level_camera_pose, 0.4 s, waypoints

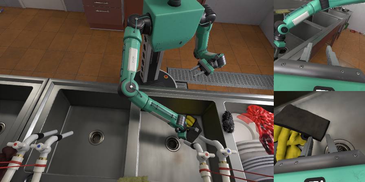R 376 1031 326, 43 90 -10, -23 0 -97, 36. L 407 757 662, -89 22 -40, -41 -1 91, 40. Camera 1089, 3 83 56, 100 -4 0
R594758332543590490477500403036 L602689416411522460459499591040

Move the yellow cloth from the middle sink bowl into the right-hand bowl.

R592759332544590501502500400036
